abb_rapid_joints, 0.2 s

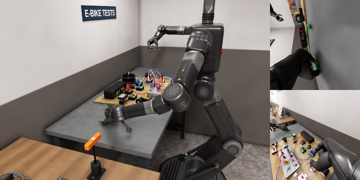R joints 86 78 -86 78 136 -73 -26, 428 -400 1114, -29 50 -82, 86 50 1, 12, tips 15 28 124, 15 66 125, 6 43 74, -10 40 66, -21 39 59. L joints 9 55 -29 76 133 -34 -157, 487 376 831, 82 1 -58, -2 100 -2, 10, tips 14 -29 125, 15 -65 126, 6 -43 74, -10 -40 66, -21 -39 60. Torso joints 388. Base. Camera -79 1299 1421, 35 -87 -35, -93 -37 -2
T_ROB_R: MoveAbsJ [86.1,78.1,-85.8,78.3,136.1,-73.1,-25.5], vmax, fine, tool0;
T_ROB_R: g_MoveTo 12.3;
T_ROB_R: Set_thumb [15.3,27.6,123.8];
T_ROB_R: Set_index [15.4,66.3,125.1];
T_ROB_R: Set_middle [6.4,43.3,74.0];
T_ROB_R: Set_ring [-10.0,40.4,66.2];
T_ROB_R: Set_little [-21.3,39.3,59.5];
T_ROB_L: MoveAbsJ [8.8,54.9,-28.6,76.4,132.8,-34.0,-156.6], vmax, fine, tool0;
T_ROB_L: g_MoveTo 9.8;
T_ROB_L: Set_thumb [13.8,-29.2,124.5];
T_ROB_L: Set_index [15.2,-64.6,125.6];
T_ROB_L: Set_middle [6.2,-43.5,73.8];
T_ROB_L: Set_ring [-9.9,-40.4,66.2];
T_ROB_L: Set_little [-21.4,-39.3,59.6];
Set_torso [387.8];
Set_base [0.0,0.0,0.0];

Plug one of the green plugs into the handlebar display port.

T_ROB_R: Set_thumb [15.4,27.5,123.8];
T_ROB_R: Set_index [15.3,66.6,125.1];
T_ROB_R: Set_middle [6.3,43.3,74.1];
T_ROB_R: Set_ring [-10.1,40.5,65.7];
T_ROB_R: Set_little [-20.8,39.5,59.5];
T_ROB_L: MoveAbsJ [9.0,54.8,-28.6,76.2,132.7,-34.1,-156.6], vmax, fine, tool0;
T_ROB_L: g_MoveTo 1.1;
T_ROB_L: Set_thumb [14.8,-35.2,124.5];
T_ROB_L: Set_index [15.2,-58.6,125.6];
T_ROB_L: Set_middle [6.2,-43.6,74.1];
T_ROB_L: Set_little [-21.7,-39.5,59.0];
Set_base [0.0,-0.1,0.0];
